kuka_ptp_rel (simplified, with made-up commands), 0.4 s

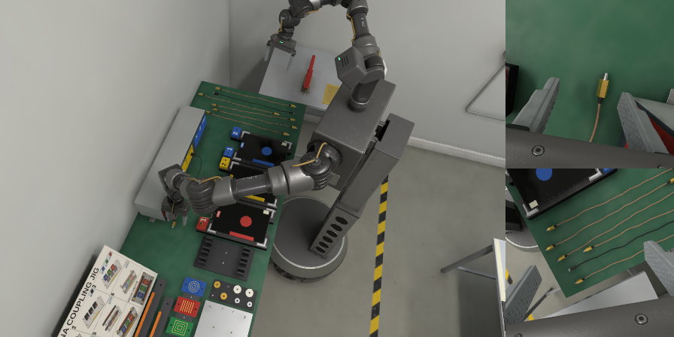R joints 125 52 -119 113 -62 29 -116, 481 -293 363, 0 34 -94, 100 0 0, 110. L joints 80 44 -116 68 -67 -6 42, 526 514 54, -7 25 -96, 97 26 0, 63. Torso joints 836. Base. Camera 10 875 1475, 22 -46 -86, -87 -50 5

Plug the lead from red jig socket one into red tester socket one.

R: PTP_REL {A1 -0.10, A2 -0.17, A3 -0.03, A4 -0.26, A5 0.03, A6 0.06, A7 -0.09}
L: PTP_REL {A1 -2.11, A2 -1.29, A3 -0.02, A4 -2.89, A5 1.68, A6 0.41, A7 -0.68}
